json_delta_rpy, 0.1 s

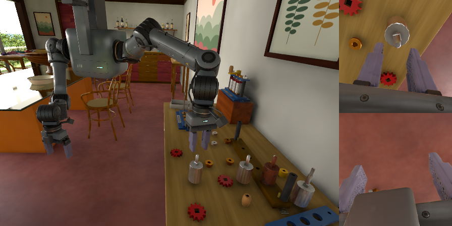R 461 42 783, 0 0 -100, 0 -100 0, 94. L 492 680 961, 2 1 -100, 50 -86 0, 36. Base. Camera 1012 680 1303, -90 -19 -40, -22 98 4

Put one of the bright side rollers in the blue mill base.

{"left": {"position": {"x": 0.0, "y": 0.1, "z": -6.0}}}
